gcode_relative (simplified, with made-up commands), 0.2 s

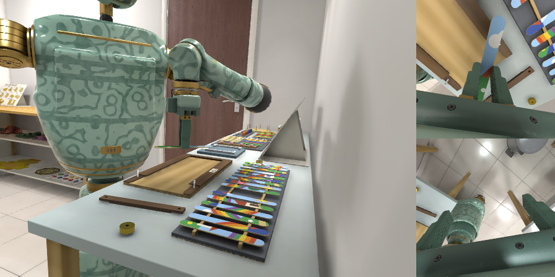R 529 -355 324, 0 0 -100, 0 -100 0, 110. L 377 145 123, 0 0 -100, 98 -20 0, 17. Base. Camera 946 -106 240, -86 48 -16, 48 87 5

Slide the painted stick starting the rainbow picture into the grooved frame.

T2 G91 G1 X0.1 Y-18.9 Z-19.9 A0.2 B-0.3 C-19.7 S12.3
